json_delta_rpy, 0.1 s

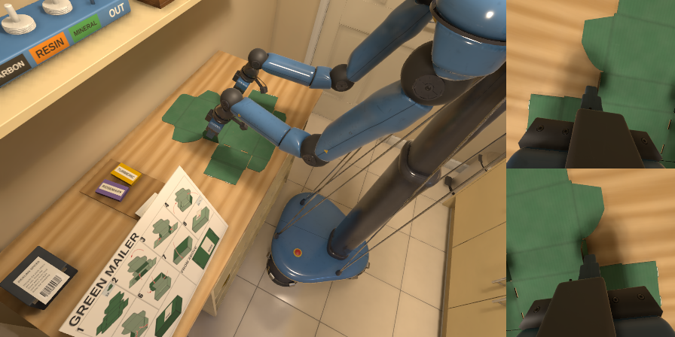R 620 -138 68, 37 1 -93, 3 -100 0, 0. L 611 113 68, 37 1 -93, 4 -100 0, 0. Base. Camera 246 745 889, 15 -55 -82, -92 -38 9

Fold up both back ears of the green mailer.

{"right": {"position": {"x": -0.2, "y": 8.7, "z": -4.5}, "rotation": {"roll": 0.9, "pitch": 0.9, "yaw": 0.1}}, "left": {"position": {"x": 0.4, "y": -7.9, "z": -3.5}, "rotation": {"roll": -0.9, "pitch": 1.3, "yaw": 0.3}}}
